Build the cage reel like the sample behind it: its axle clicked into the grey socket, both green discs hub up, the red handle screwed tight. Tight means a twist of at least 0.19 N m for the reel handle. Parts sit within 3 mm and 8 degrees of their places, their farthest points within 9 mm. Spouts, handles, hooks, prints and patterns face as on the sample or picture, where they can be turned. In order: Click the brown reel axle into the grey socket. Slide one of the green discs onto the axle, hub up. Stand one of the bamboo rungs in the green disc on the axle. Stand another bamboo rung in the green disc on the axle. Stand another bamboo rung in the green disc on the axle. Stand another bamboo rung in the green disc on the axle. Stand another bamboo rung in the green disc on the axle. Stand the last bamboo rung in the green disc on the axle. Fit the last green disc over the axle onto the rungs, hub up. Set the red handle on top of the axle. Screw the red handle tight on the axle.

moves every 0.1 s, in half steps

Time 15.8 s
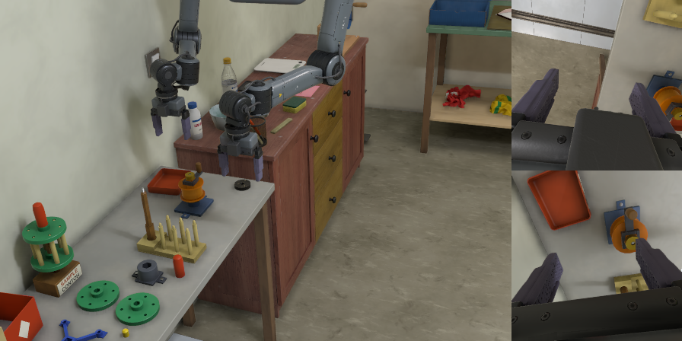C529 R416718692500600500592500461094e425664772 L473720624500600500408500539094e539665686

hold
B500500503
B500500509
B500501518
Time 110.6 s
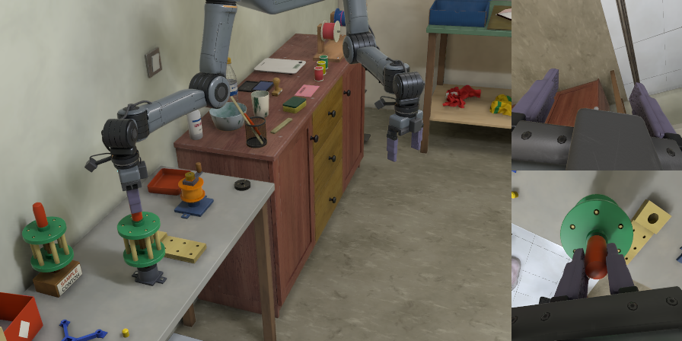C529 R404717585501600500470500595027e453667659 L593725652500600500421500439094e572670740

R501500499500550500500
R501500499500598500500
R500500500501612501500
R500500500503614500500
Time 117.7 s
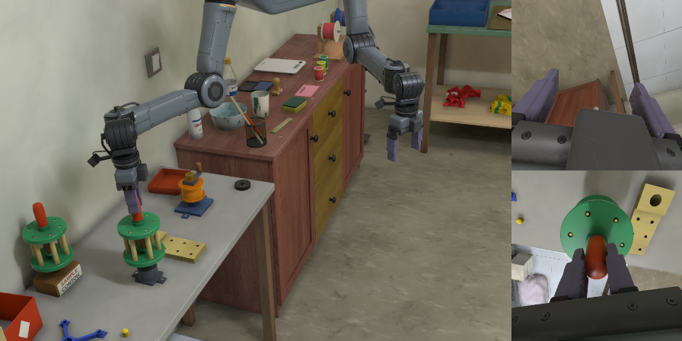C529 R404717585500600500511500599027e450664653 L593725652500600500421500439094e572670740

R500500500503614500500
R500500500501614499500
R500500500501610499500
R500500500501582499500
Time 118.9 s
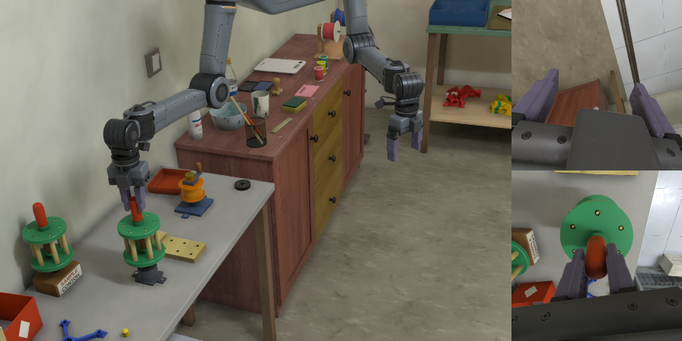C529 R404717585500600500597500474027e452668661 L593725652500600500421500439094e572670740

R503500500501552499500
R503500500500540497500
R503500500500538497500
R503500500501536499500
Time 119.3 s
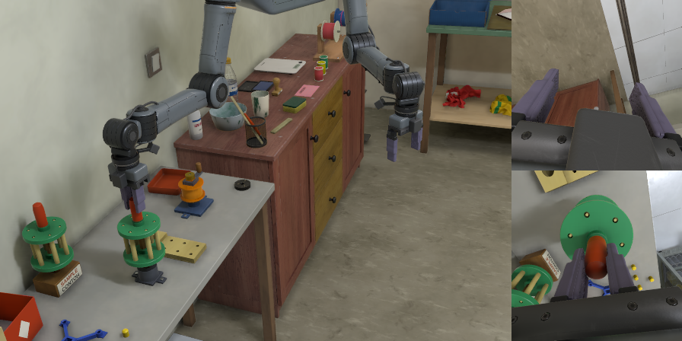C529 R404717585500600500583500445027e452668662 L593725652500600500421500439094e572670740

R503500500501542499500
R503500500500570497500
R503500500500592497500
R503500500501578499500
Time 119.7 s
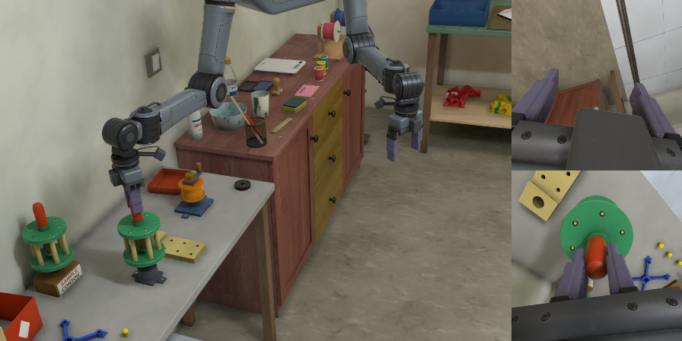C529 R404717585500600500542500409027e451668662 L593725652500600500421500439094e572670740

R503500500500552500500
R503500500499540499500
R501500499501538499500
R503500497500538500500
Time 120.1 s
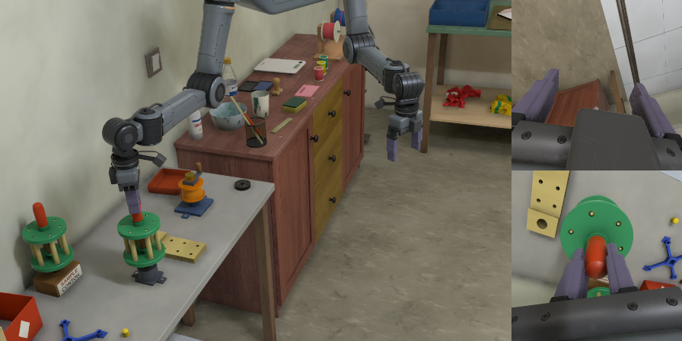C529 R404717585500600500514500401027e450668662 L593725652500600500421500439094e572670740

R503500500500542500500
R503500500500568500500
R501500499500598500500
R501500499501612499500
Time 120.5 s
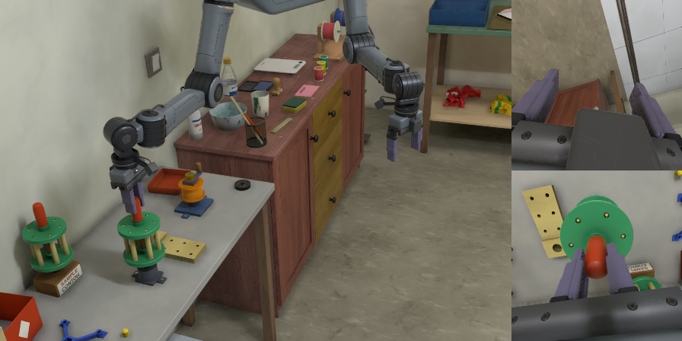C529 R404717585500600500452500412027e449667661 L593725652500600500421500439094e572670740

R501500499501616499500
R504502498500614500500
R504502498501608499500
R501500499501582499500
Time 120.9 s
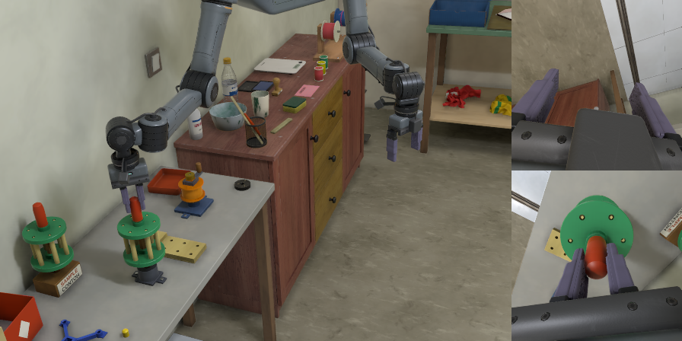C529 R404717585500600500403500477027e446665657 L593725652500600500421500439094e572670740

R501500499501554499500
R503500497501540499500
R503500497501538499500
R501500499501536499500
